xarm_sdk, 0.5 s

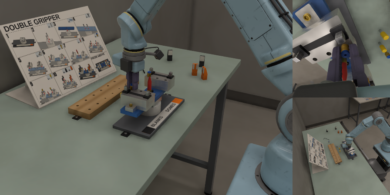R 555 -147 123, 0 0 -100, 97 -26 0, 13. Base. Camera 94 651 549, 41 -79 -45, -88 -47 2
arm.set_servo_cartesian([555.0, -146.8, 123.3, 179.9, -0.3, 75.1])
arm.set_gripper_position(148)
base.move(0.0, 0.0, 0.0)

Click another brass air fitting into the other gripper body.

arm.set_servo_cartesian([555.9, -146.3, 124.4, 180.0, -0.3, 75.1])
arm.set_gripper_position(325)
